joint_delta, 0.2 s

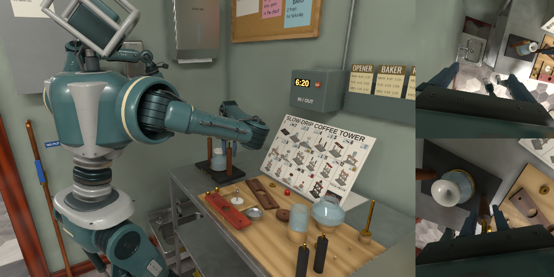R joints 66 36 -70 90 -110 94 34, 503 -181 127, 1 0 -100, 26 -97 0, 35. L joints 136 46 -130 97 -60 65 -164, 511 226 349, 24 -19 -95, -40 -91 8, 110. Torso joints 443. Base. Camera -385 -722 566, 76 56 -33, 59 -81 -2

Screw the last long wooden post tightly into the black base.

R518505474498518483209500 B500500500
